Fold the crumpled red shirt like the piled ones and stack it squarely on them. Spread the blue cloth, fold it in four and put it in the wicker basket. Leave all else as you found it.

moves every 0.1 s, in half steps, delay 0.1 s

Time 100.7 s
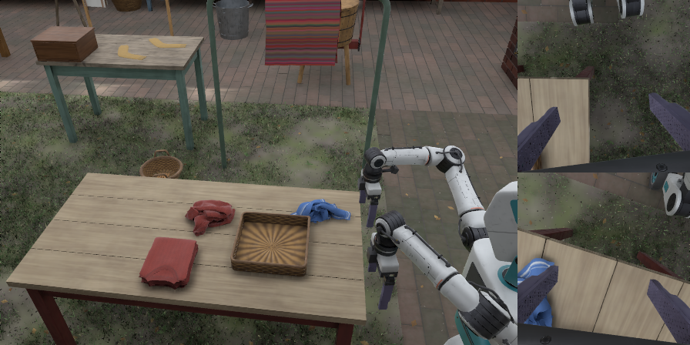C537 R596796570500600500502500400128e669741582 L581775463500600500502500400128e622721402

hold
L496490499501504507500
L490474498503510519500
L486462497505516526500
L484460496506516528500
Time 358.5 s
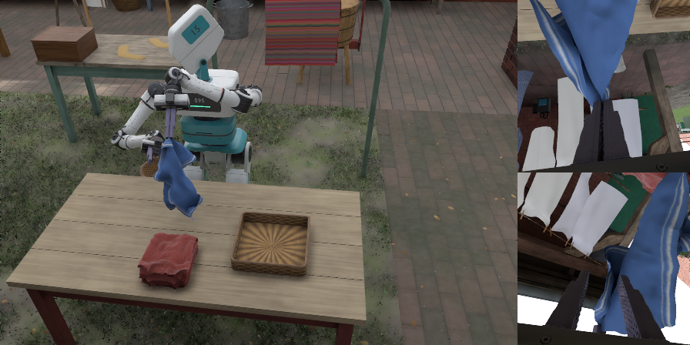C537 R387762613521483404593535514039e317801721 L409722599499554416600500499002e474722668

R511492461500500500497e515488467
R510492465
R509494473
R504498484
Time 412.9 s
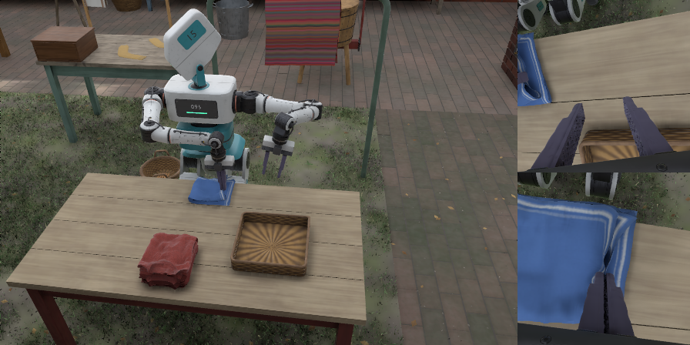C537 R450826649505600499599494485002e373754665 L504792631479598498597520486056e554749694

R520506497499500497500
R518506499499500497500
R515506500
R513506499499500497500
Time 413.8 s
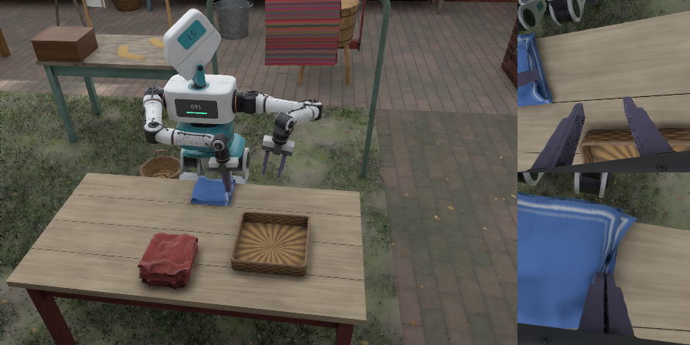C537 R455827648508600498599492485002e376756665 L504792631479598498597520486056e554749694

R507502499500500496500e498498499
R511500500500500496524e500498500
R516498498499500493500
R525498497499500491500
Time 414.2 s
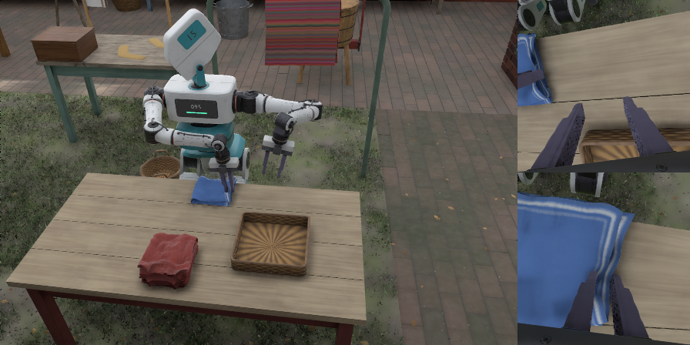C537 R457827648511599498598489485026e376756665 L504792631479598498597520486056e554749694

R525492497499500491500
R523484496499500491504
R510474497
R496466500
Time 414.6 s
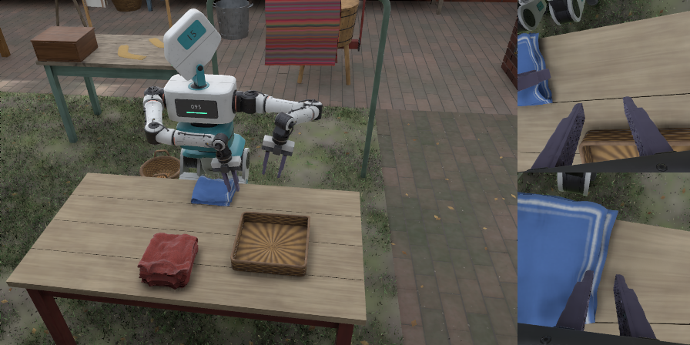C537 R462825647517598498597482485030e377756665 L504792631479598498597520486056e554749694

R488462502
R485462500500500500505
R480462501e480474496 Le500502500
R476464501
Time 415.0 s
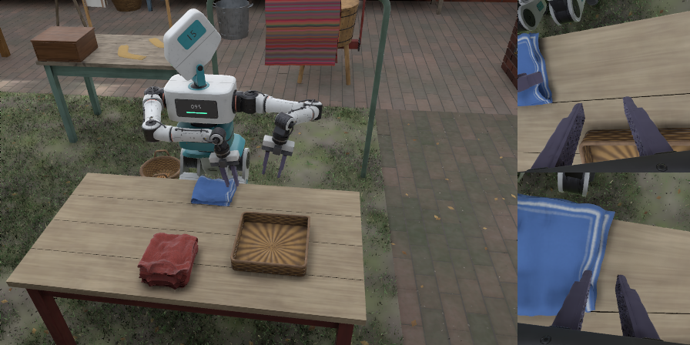C537 R459815647518598497597482485035e373751665 L504792631479598498597520486056e554750694

R470468501
R464472503500500500504 L496500500
R455474506497500501500 L481500505
R444476506 L461500510499500497500
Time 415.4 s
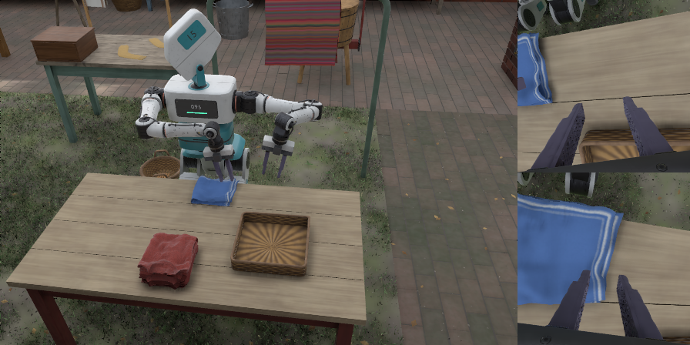C537 R452810648518598497597482485039e365748664 L504792631479598498597520486056e553750694

R432476503 L448500516
R425478504499500502504 L441502517501500496500
R418480506e427486510 L437504518501500496500
R413480506e421484516 L432504518
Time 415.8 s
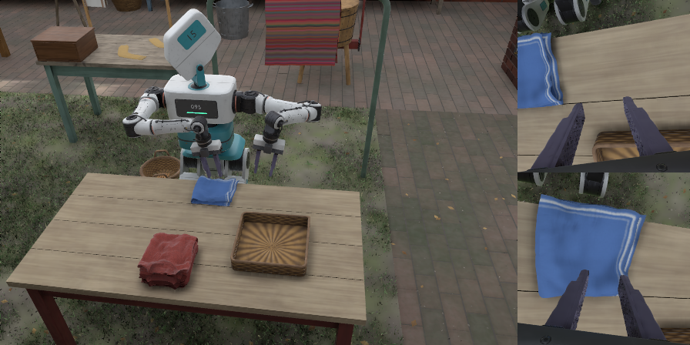C537 R434804649517598495597482486043e349745665 L490793635483598498598517486056e551749689

R411480507 L429504521501502498500e478488463
R413480508499500502504 L426508522501502496500
R415482507 L423508521501500496500
R416482505499500502500 L423510521501500496500
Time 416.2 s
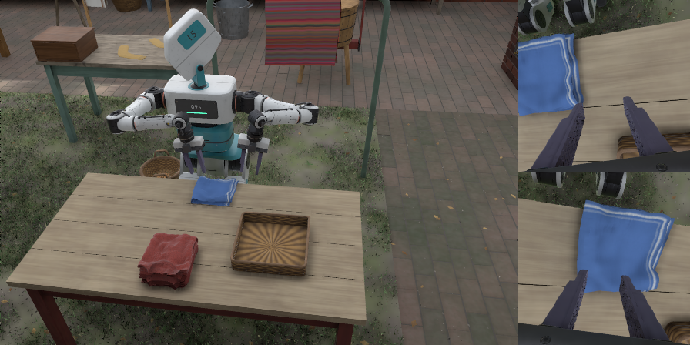C537 R417800651517598494597483486047e331744671 L476794639485599499598515485056e545747679

R416482505 L423512521
R416484505499500504504 L422514523501500498500
R416484505 L423514521500500496500
R414484504499502502500 L425512520500500496500
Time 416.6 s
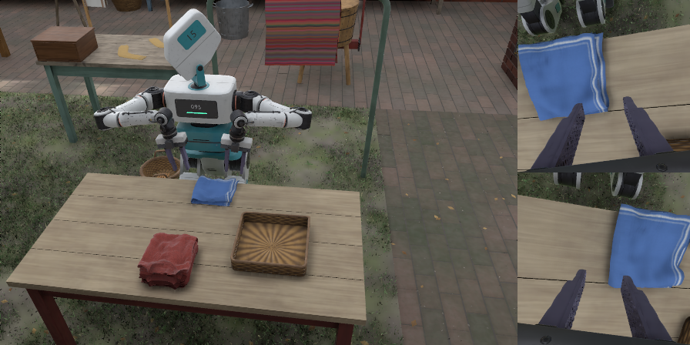C537 R396796652516599493598484486051e316744680 L457797645489599499598511485056e534747667

R414484504497502501500 L426512518501500496500e442492451
R416484505497500501503 L429514517501500496500e436488455
R416486505499500502500e446498558 L433518516500500496500
R416486505499500502500 L435520517500500496500
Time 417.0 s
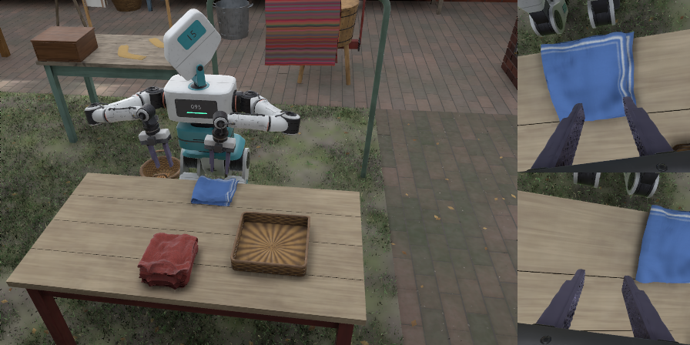C537 R380793653515598491598483486054e302745693 L443800648492600500599508486056e520744657

R418488506 L438520516501500496500
R420490507499500502503 L443522514501500496500
R421490505499500504500 L448522511500500496500
R423490504 L452524511500500496500
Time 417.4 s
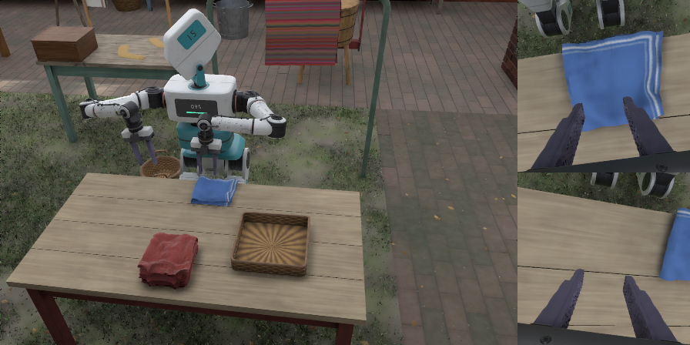C537 R359789655514598490598484486057e294746706 L428805652497600500599503486056e505745650

R425492504499502502500 L457522511
R428492503497502501503 L461520510499502497500
R432492503 L467518506499500497500
R438494503499500502500 L472516506501500498500
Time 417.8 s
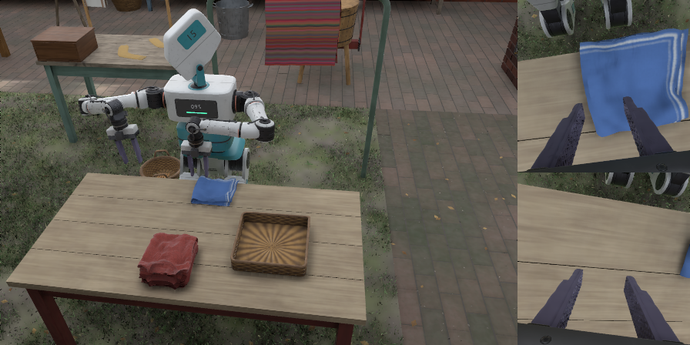C537 R343788656514598488598484485060e289747718 L419810654499600500599500486056e495746647

R463496500 L484508502
R489498500 L496502500500500500500
L500500500
hold
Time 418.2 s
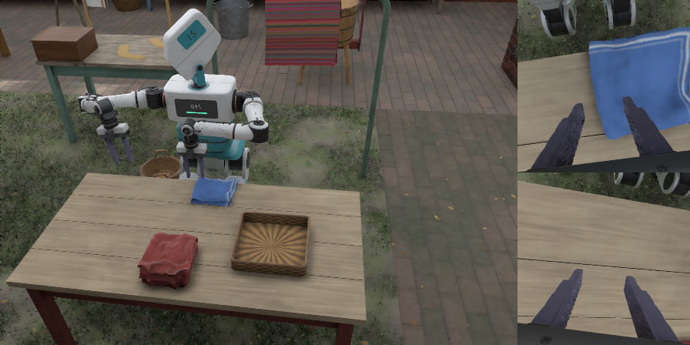C537 R339787656513598488598485486060e288748720 L417811655500600500599500486056e492747647

hold
R500500500
L500506500
L498518499499500497500
L497530501499500493500
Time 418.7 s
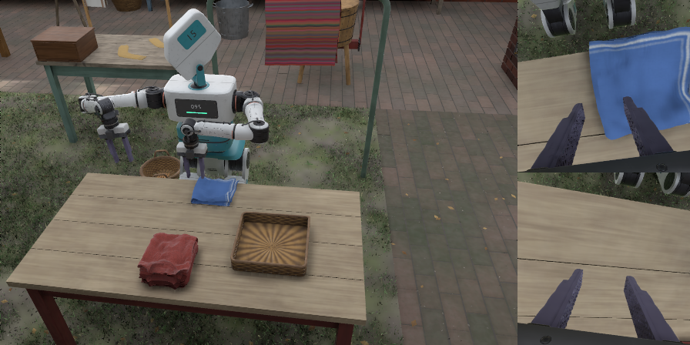C537 R339787656513598488598485486060e288747720 L417812655500600500599500485056e491747647

L497538501499500493500
L497542501500500494500
L497546501500500494500
L498546499499500493500
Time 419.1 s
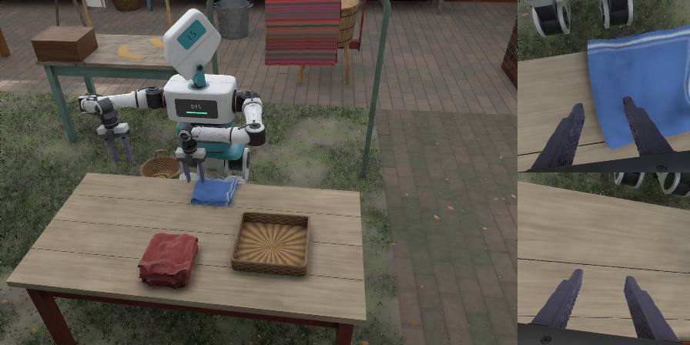C537 R339787656513598488598485485060e288747720 L417821655506600500599494486056e487752646

L497544501499500493500
L497538501499500493500
L497532501498500495500
L500522500499500497500
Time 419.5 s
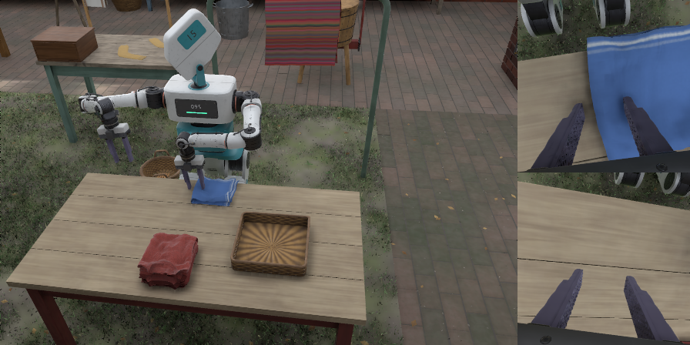C537 R338787656513598488598485485060e288747720 L416831655511599498598488486056e482756646

L500510500
hold
hold
L500506500501500498494
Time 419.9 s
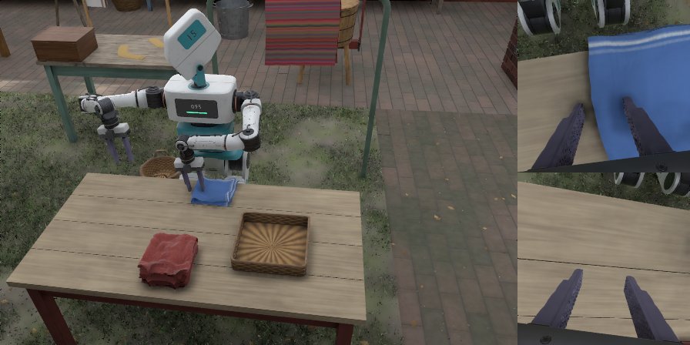C537 R339787656513598488598485486060e288747720 L416831655511599499598489486055e482756646

hold
hold
hold
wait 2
L506504500499500497493
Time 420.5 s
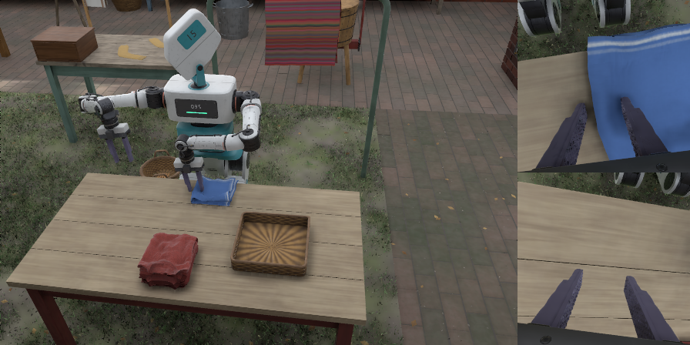C537 R339787656513598488598485485060e288747720 L415831655511599499598489485050e482756646

L509506499499500493500
L513504499500500489492
L516506498500500489500
L516506498498500488492
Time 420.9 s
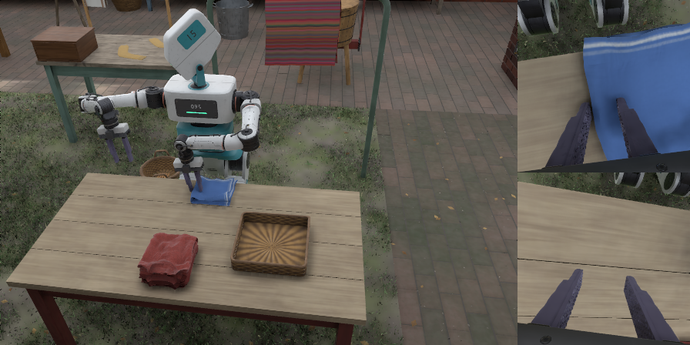C537 R338787656513598488598485485060e288747720 L416831655514599498598485485037e480756646

L519506497498500488500
L520506497498500488490
L520506497498500488500e489492500
L518504499498500488490
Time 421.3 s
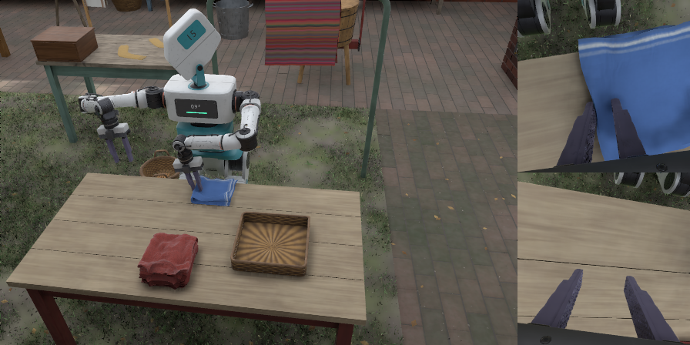C537 R338787656513598488598485485060e288748720 L418831655520598497597480486022e478754646

L516504498499500487490
L514504497500500489493
L514502497499500491493
L511504500499500491500
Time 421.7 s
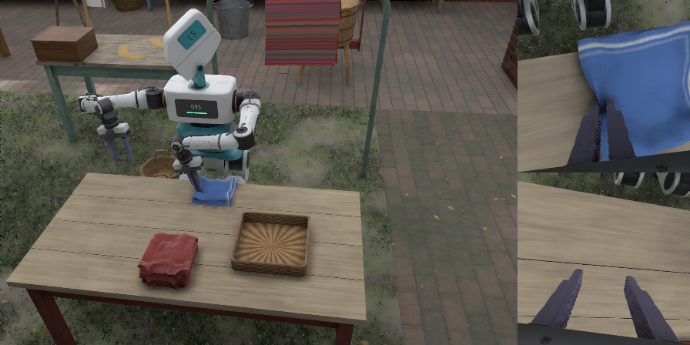C537 R339787656513598488598485486060e288748720 L421831654527596496595473486007e476754646

L510506502499500491500
L508504501500500494500
L504504500
hold
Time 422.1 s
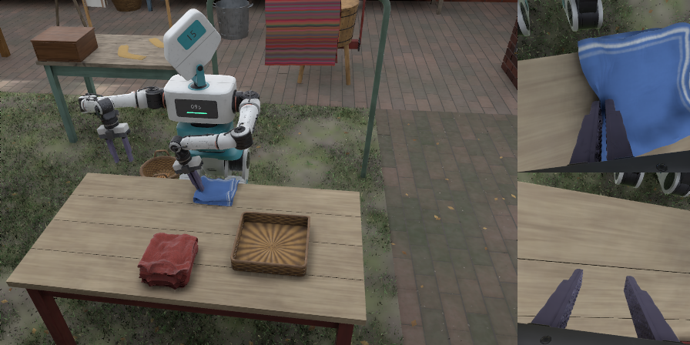C537 R339787656513598488598485485060e288748720 L422831654531595496594469486006e474753646

hold
L504496500500502500500
L507488499
L507482499500502500490
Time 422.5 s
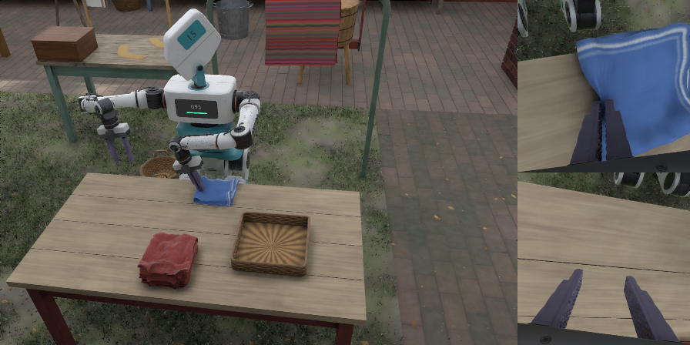C537 R339787656513598488598485485060e288748720 L422829654531595495594468485005e475753646

L505478498
L508476497500502500500
L510472496
L511470494500502500500e508466501
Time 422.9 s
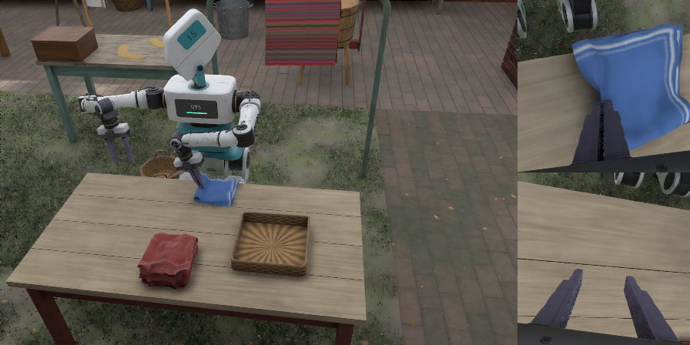C537 R339787656513598488598485485060e288748720 L424824653531595495594469484003e477750646

L511468494501502498500e507450503
L511464494501502498500e509458504
L514464493500504500500
L517462490498504499500
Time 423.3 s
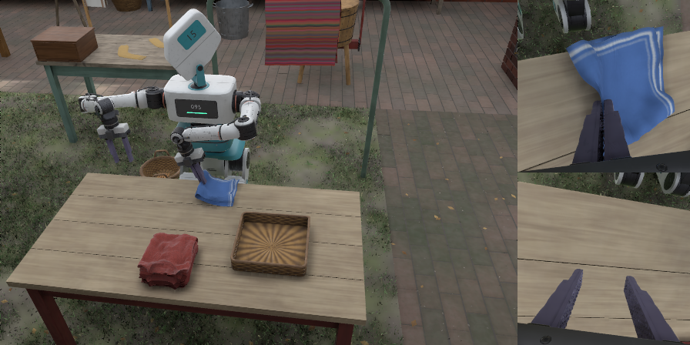C537 R338787656513598488598485485060e288748720 L427816652531595494593468482003e480741647

L520458488499506497500e517460507
L520452487500510496500e513444512
L522446483500516496500e516448513
L525442480500518496500e521444517
